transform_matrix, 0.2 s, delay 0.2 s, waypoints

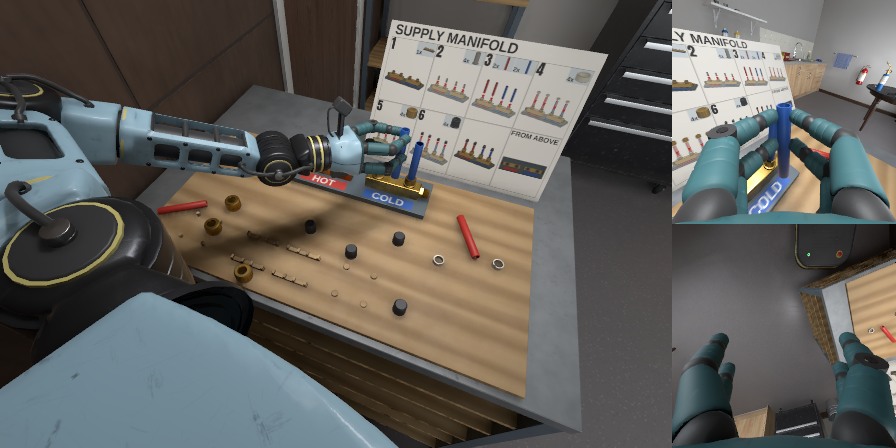R 446 -320 360, 0 0 -100, 0 100 0, 112, tips 19 -66 131, 19 66 131, -19 66 131, -19 -66 131. L 516 291 184, 87 -48 -12, -47 -87 13, 9, tips 19 12 129, 19 -13 130, -19 -13 131, -19 13 130. Base. Head 44 53. Camera 106 52 561, 44 42 -80, 69 -72 0
right matrix: -1.000 0.000 -0.002 0.446 0.000 1.000 -0.001 -0.320 0.002 -0.001 -1.000 0.360; gripper: 0.112; thumb: 0.019 -0.066 0.131; index: 0.019 0.066 0.131; middle: -0.019 0.066 0.131; ring: -0.019 -0.066 0.131
left matrix: 0.163 -0.471 0.867 0.516 0.058 -0.873 -0.485 0.291 0.985 0.129 -0.115 0.184; gripper: 0.009; thumb: 0.019 0.012 0.129; index: 0.019 -0.013 0.130; middle: -0.019 -0.013 0.131; ring: -0.019 0.013 0.130
base: 0.000 0.000 0.000
head: 0.763 0.922

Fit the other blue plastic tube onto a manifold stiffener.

right matrix: -1.000 0.000 -0.001 0.447 0.000 1.000 -0.001 -0.320 0.001 -0.001 -1.000 0.360
left matrix: -0.003 -0.398 0.917 0.535 0.004 -0.917 -0.398 0.344 1.000 0.002 0.004 0.175; gripper: 0.000; thumb: 0.019 0.003 0.125; index: 0.019 0.004 0.123; middle: -0.019 0.006 0.122; ring: -0.019 -0.005 0.122
head: 0.757 0.921
